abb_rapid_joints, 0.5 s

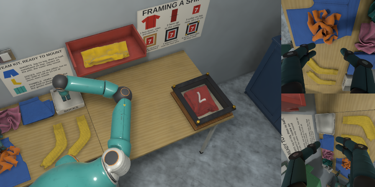R joints 91 51 -54 100 73 -96 -117, 544 -124 363, 47 2 -88, -88 -2 -47, 39, tips 0 -29 146, 12 27 146, -12 28 146. L joints 77 65 -69 91 -90 85 42, 496 285 170, -1 0 -100, 100 -1 -1, 65, tips 0 42 146, 12 -40 146, -12 -41 146. Torso joints 487. Base. Camera -381 -155 1491, 53 -25 -81, -41 -91 1
T_ROB_R: MoveAbsJ [91.2,51.5,-53.6,100.1,72.7,-95.7,-116.8], vmax, fine, tool0;
T_ROB_R: g_MoveTo 39.3;
T_ROB_R: Set_thumb [0.0,-28.9,145.6];
T_ROB_R: Set_index [11.5,27.4,146.4];
T_ROB_R: Set_middle [-11.5,27.6,146.5];
T_ROB_L: MoveAbsJ [77.0,65.1,-68.8,91.1,-90.1,85.3,41.8], vmax, fine, tool0;
T_ROB_L: g_MoveTo 65.4;
T_ROB_L: Set_thumb [0.0,42.0,145.6];
T_ROB_L: Set_index [11.5,-40.4,146.5];
T_ROB_L: Set_middle [-11.5,-40.5,146.5];
Set_torso [487.0];
Set_base [0.0,0.0,0.0];

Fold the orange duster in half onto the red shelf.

T_ROB_R: MoveAbsJ [91.1,51.5,-53.6,100.0,72.7,-95.6,-116.9], vmax, fine, tool0;
T_ROB_R: g_MoveTo 39.2;
T_ROB_R: Set_thumb [0.0,-28.3,145.5];
T_ROB_R: Set_index [11.5,26.9,146.3];
T_ROB_R: Set_middle [-11.5,27.4,146.4];
T_ROB_L: MoveAbsJ [77.0,65.0,-68.8,91.0,-90.2,85.3,41.8], vmax, fine, tool0;
T_ROB_L: g_MoveTo 65.7;
T_ROB_L: Set_thumb [0.0,41.6,145.6];
T_ROB_L: Set_index [11.5,-39.9,146.5];
Set_base [8.8,17.8,0.0];
